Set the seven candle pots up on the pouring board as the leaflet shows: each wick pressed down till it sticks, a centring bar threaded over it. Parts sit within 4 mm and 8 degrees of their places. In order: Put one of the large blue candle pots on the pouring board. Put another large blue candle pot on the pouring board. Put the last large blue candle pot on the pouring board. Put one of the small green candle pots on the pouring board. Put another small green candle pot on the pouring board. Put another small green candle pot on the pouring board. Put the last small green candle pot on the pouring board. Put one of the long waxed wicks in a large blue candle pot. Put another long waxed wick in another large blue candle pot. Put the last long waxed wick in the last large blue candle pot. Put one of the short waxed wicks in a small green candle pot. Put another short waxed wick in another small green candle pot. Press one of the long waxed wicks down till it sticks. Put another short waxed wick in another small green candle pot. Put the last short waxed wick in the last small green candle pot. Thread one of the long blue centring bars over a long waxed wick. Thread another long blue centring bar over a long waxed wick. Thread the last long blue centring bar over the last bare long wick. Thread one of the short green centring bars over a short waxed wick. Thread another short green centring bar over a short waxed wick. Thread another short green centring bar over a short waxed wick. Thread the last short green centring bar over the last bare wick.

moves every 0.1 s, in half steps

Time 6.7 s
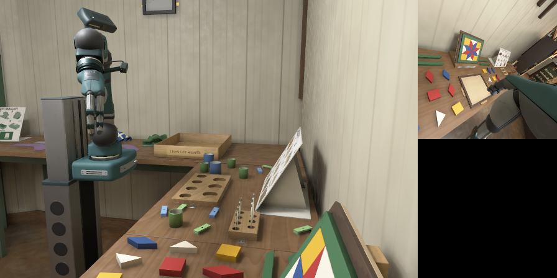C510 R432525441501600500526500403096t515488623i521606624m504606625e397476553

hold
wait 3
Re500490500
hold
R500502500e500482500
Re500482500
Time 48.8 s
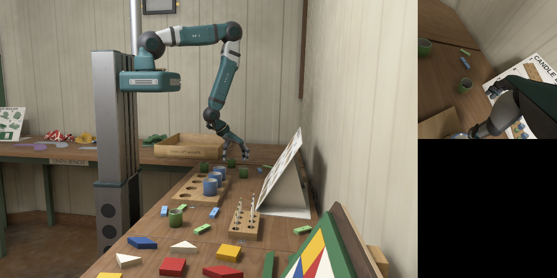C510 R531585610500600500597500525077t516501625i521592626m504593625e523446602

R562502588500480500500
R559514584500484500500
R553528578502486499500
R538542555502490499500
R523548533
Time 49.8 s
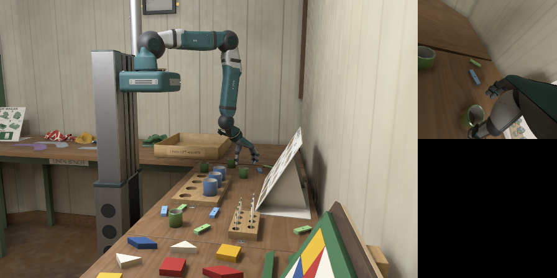C510 R545594629500600500593500537076t516501625i521592626m504592625e520453615

R494524500500498500500t500509501i500495501m500497500
R489544499t500503500i500497500m500497500
R491548499t500511500i500493500m500496500
R496538499t500498499i500500499m500499500
R499520498t500510499i500495499m500496499
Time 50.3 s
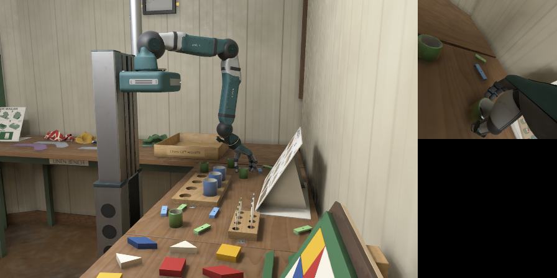C510 R543604629500600500593500537062t515509625i521586625m504587625e521462615

Rt500495500i500503500m500501500
hold
R500500500i500504500
Rt500503500i500496500m500495500
Rt500503500i500496500m500495500
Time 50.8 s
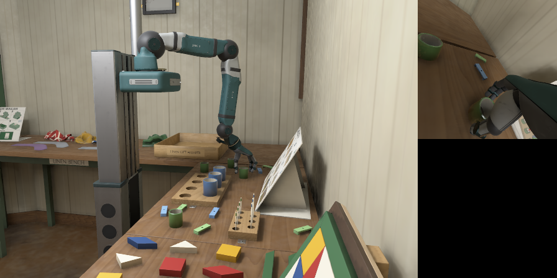C510 R543604629500600500593500537062t515508625i521585626m504585625e521463615

Rt500504500i500495500m500495500
Rt500503500i500496500m500495500
Rt500503500i500495500m500495500
Rt500503500i500495500m500495500
Rt500503500i500495500m500495500
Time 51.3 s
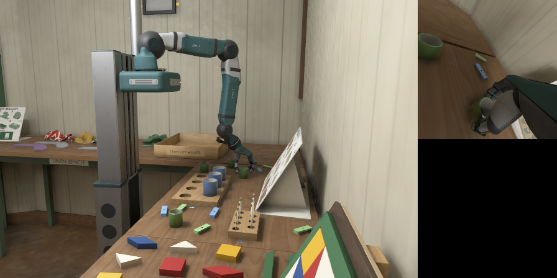C510 R543604629500600500593500537050t515513625i521578626m504578625e521463615

Rt500503500i500495500m500495500
Rt500504500i500495500m500495500
Rt500505500i500494500m500495500
Rt500505500i500494500m500495500
Rt500505499i500497499m500498499
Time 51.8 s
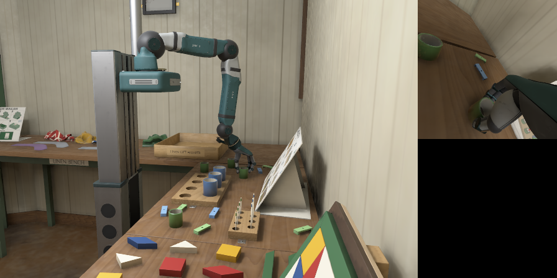C510 R543604629500600500593500537041t515516625i521572626m504571626e521463615

Rt501516497i500491498m500496498
Rt502527493i499485495m500492497
R500494500t502529492i499482495m500490497
R500464500t502530492i499480495m501488497
R499430498
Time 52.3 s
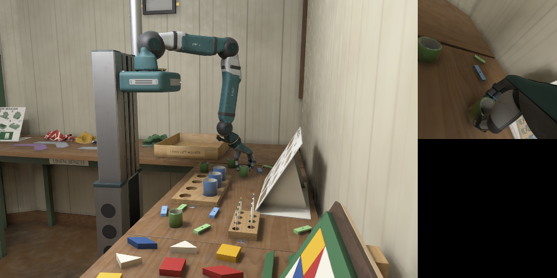C510 R543599629500600500593500537038t516519624i521571625m504571625e521461615

R495404491500502500500t501529492
R483400478500504500500
R463422453500508500500
R442454428500512500500
R428480413501516502500
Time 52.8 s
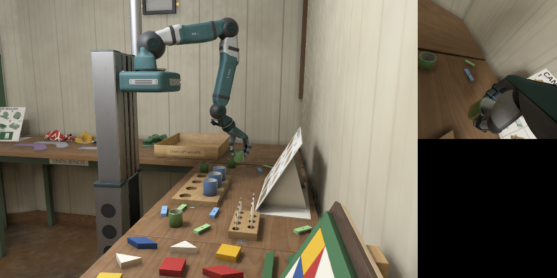C510 R534580618501600500595499531038t515518624i521571626m504571626e520441610

R422494409501520502500
R419502408501522502500
R418502410498522501500
R417502413498524501500
R415502415500528500500
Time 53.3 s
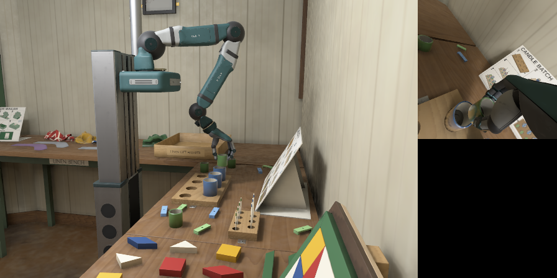C510 R513580596500600500599500511038t515518624i521571626m504571626e525448595

R412500416500532500500
R410502419498534501500
R410506425498536501500
R412514433500540500500
R417532442500540500500
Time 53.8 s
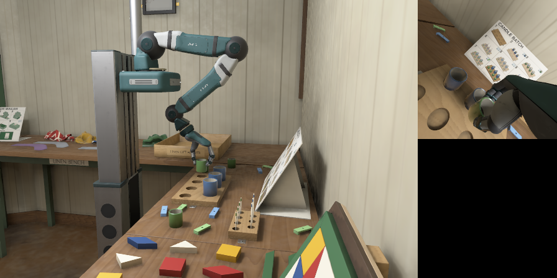C510 R490582577500600501598500479038t515518624i521571626m504571626e526466569

R428552451498536501500
R453566470498524501500
R479568486498512501500
R494544495
R499516498
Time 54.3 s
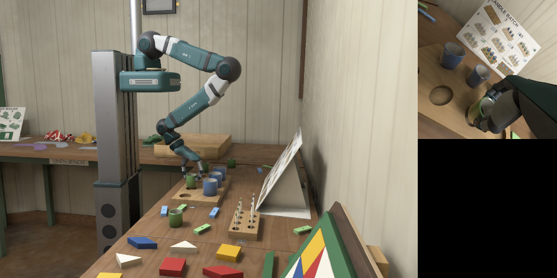C510 R482596572500600500593500465038t515518624i521571626m504571626e518486554

hold
hold
hold
R501508502t503530492i499481494
R499516502
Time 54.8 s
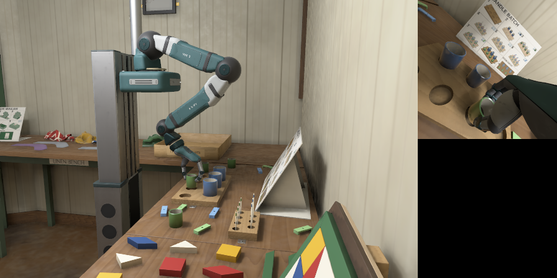C510 R482597572500600500594500465038t515518624i521570626m504571626e518487554

R499520502
R498518501
R500520500500500500500
R500518500
R500512500
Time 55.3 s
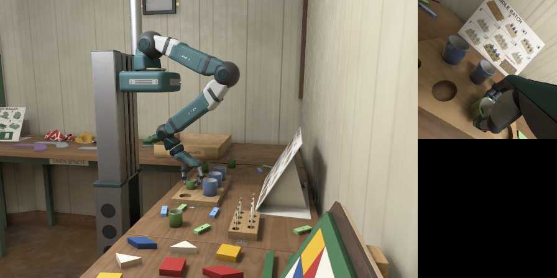C510 R482602572500600500594500465037t516518625i521570625m504571626e516491555

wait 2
Rt502523495i499486496m500492497
Rt500508499i500495499m500497499
Rt500499500i500501500m500501500
Rt500497500i500503500m500503500
Rt500496500i500505500m500505500
Rt500486500i500518500m501516500
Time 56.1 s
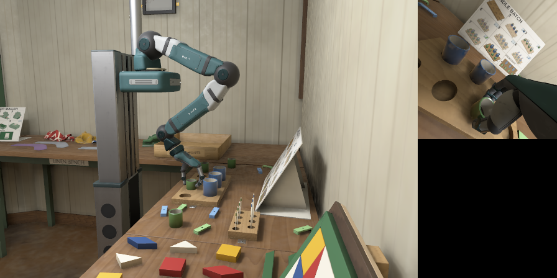C510 R482602572500600500594500465045t516514625i521574626m504574625e516491555

Rt499488500i500515500m500515500
Rt499494499
Rm500503500
Rt500501500
R500494500
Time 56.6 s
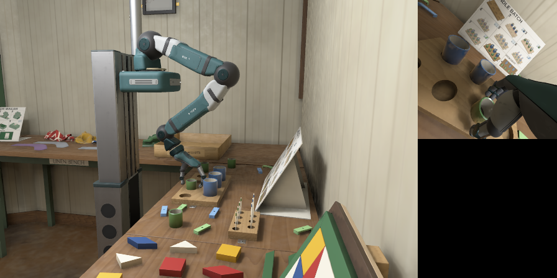C510 R482602572500600500594500465069t515505624i521589626m504589626e516491555

R500470500
R501446496500504500500i500499500
R497446476500516500500
R494460454500528500500
R492476440500536500500
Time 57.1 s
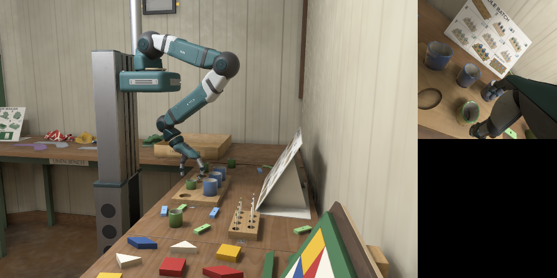C510 R482591566500600500588500452068t515505625i521588626m504589626e515483546

R493486435500538500500
R492494433500538500500
R490498428500536500500
R490500419498536501500
R488500412500536500500
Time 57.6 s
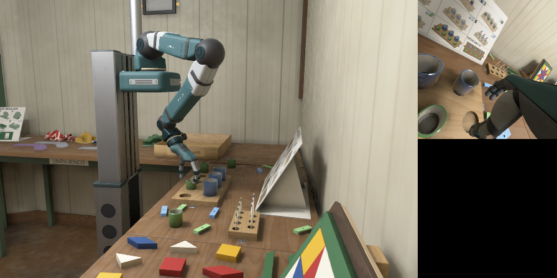C510 R480590547500600500568500426068t515505625i521588626m504589626e501474523

R487500404500536500500
R487498397500534500500
R486498391500532500500
R483498390500528500500
R485500390500524500500
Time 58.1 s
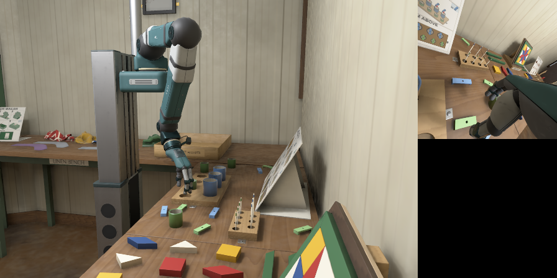C510 R476590521500600500544500410068t515505625i521588626m504589626e481461508

R486500391500522500500
R486502391498520501500
R484506394498516501500
R486516414500512500500
R489522436500508500500
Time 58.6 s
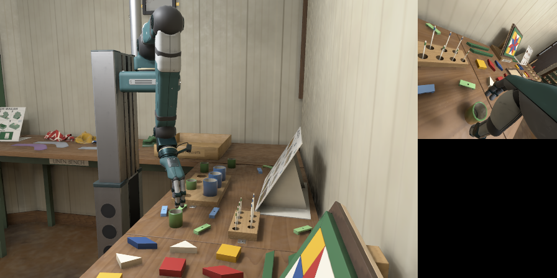C510 R473593496500600501530500405068t515505625i521588626m504589626e468454503

R494518466
hold
hold
R498498501500500500500
hold
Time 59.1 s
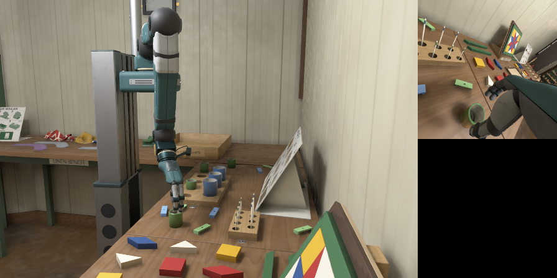C510 R473594493500600500529500404068t515505625i521588626m504589626e466455502

R500504500
R501524502
R501546504
R501548504
R501538502
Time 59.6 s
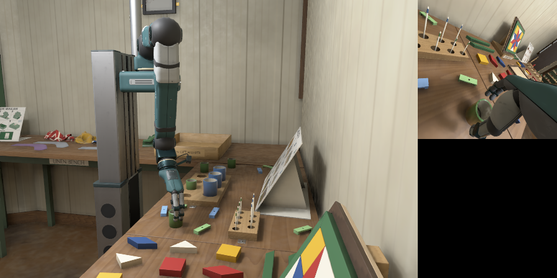C510 R473602494500600501529501404068t515505625i521588626m504589626e467462502

R499520502
hold
R500500500
hold
Rt500504500i500496500m500495500
hold
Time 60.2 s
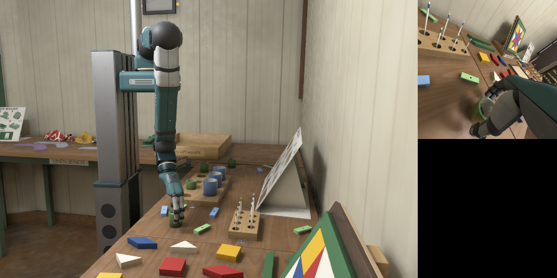C510 R473604494500600500529500404064t515507625i521586626m504586626e466465502

Rt500504500i500496500m500495500
Rt500504500i500495500m500495500
Rt500504500m500495500
Rt500504500i500495500m500494500
Rt500504500i500495500m500494500
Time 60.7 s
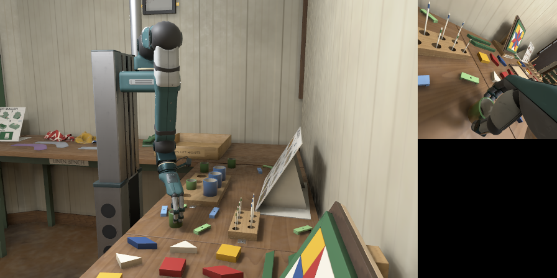C510 R473604494500600500529500404051t515512625i521579626m504578626e466465502

Rt500504500i500495500m500494500
Rt500504500i500495500m500494500
Rt500504500i500494500m500494500
Rt500504500i500494500m500494500
Rt500499500i500494500m500499499
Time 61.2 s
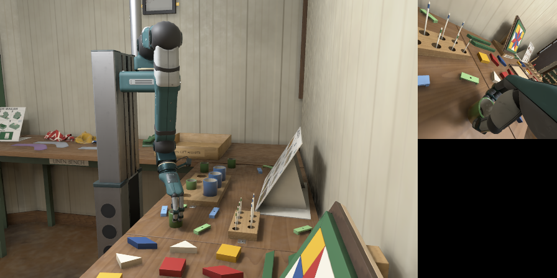C510 R473604494500600500529500404041t516515625i521571626m504571626e466465502

Rt500507499i500496499m500497499
Rt501519497i499491498m500494498
Rt501524495i499489497m500493498
hold
R501494502t501523495i500487496m500491497
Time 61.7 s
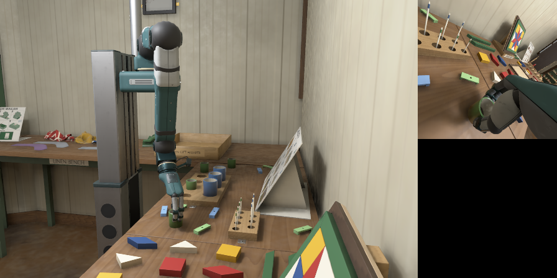C510 R473604494500600500529500404038t515517624i521571626m504571626e466465502

R500470508500498500500
R503444522
R505444557500492500500
R507460590500488500500t502525494i499485496m501490497
R509480610500484500500t502528493i499483495m501489496
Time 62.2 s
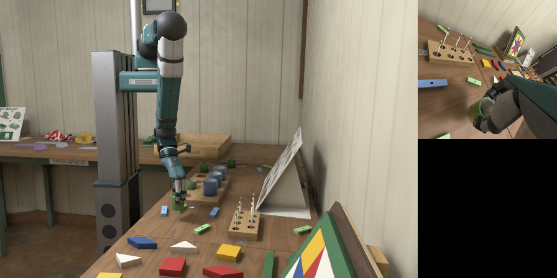C510 R474593507500600500535500406038t515517624i522570625m504570625e470457503

R510494616500482500500t502530492i499481495m501488496
R511502618500478500500
R511502618500474500500
R512502615500470500500
R511506612502468499500
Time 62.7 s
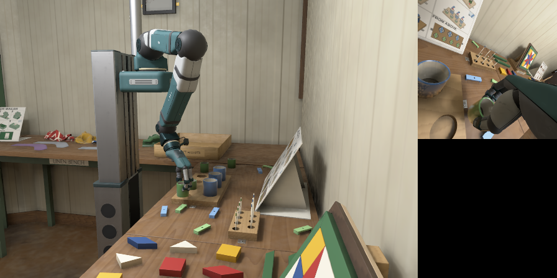C510 R476593536500600499555500417037t515518624i522570625m504570625e486469511

R508514596502470499500
R506518574502476499500
R503514539500486500500
R502506514500494500500
hold
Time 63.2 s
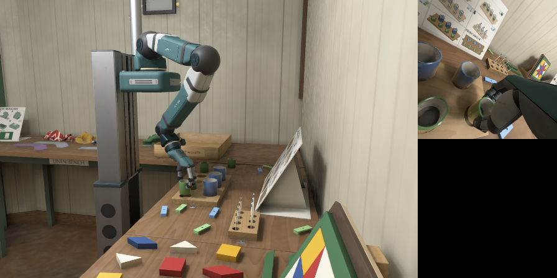C510 R477596549500600500567500426037t515518624i522570625m504570625e497480521

hold
R502508501
R501516502
R501520502500500500500
R500518500
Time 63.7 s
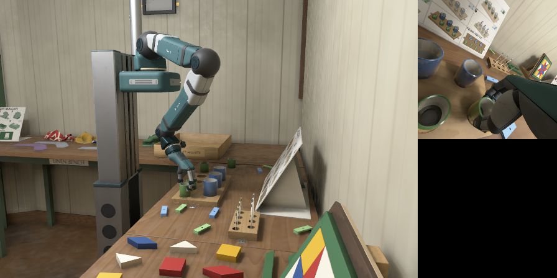C510 R477599549500600500567500426037t515518624i522570625m504570625e497482522

R500520500
R500518500
R500512500
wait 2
Rt502523495i498486496m501491498
Rt501508499i499495499m500497499
Rt500499500i500501500m500501500
Rt500497500i501503500m500503500
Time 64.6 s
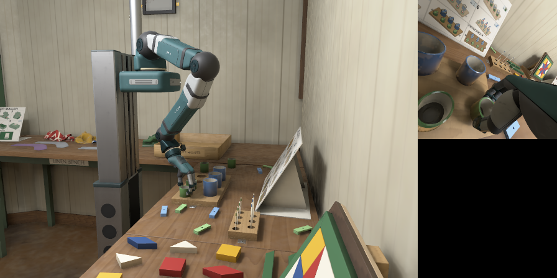C510 R477602549500600500567500426040t516516625i522571625m504571626e496485522

Rt500496500i501505500m500505500
Rt500486499i500518499m500518499
Rt500489500i499516500m500516500
Rt500494500i499510500m500510500
Ri499502500m500502500
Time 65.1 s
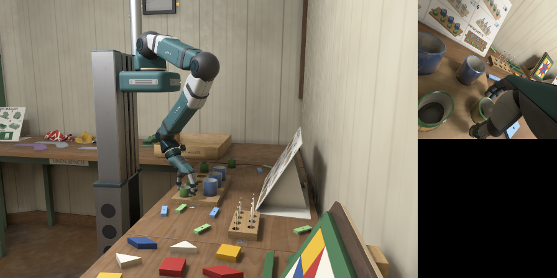C510 R477602549500600500567500426070t515504624i522589625m504589626e496485522

Rt500501500
R500494500
R500468500
R504442505500498500500
R511434524500486500500
R520444546500472500500
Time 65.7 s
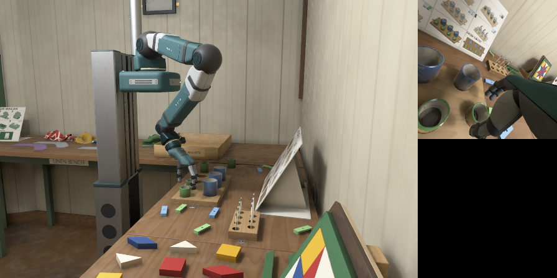C510 R478593551500600500570500428069t515505624i521588625m504588625e500478523

R526464559500464500500
R527484561500462500500
R524494559500462500500
R522498558500462500500
R521500561500462500500
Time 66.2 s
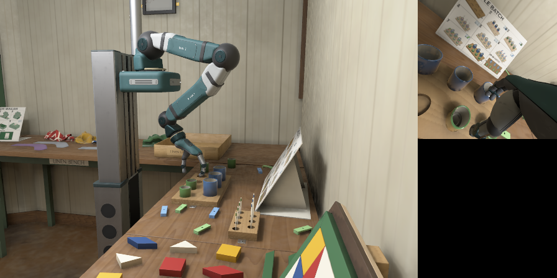C510 R484588565499600500589500455069t515505624i521588625m504588625e516476545

R521500561502462499500
R519500561502462499500
R517500562502462499500
R517500562500462500500
R515500564500462500500
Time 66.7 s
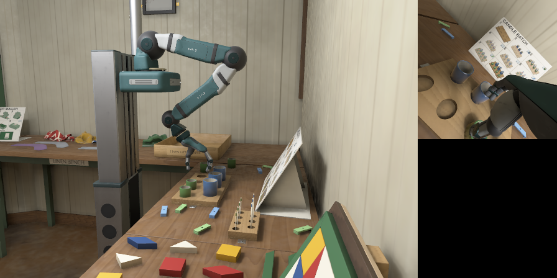C510 R489588581499600500599501487069t515505624i521588625m504588625e525475572

R514500565502462499500
R512500567502462499500
R511500570500462500500
R510498574500462500500
R509500577502462499500
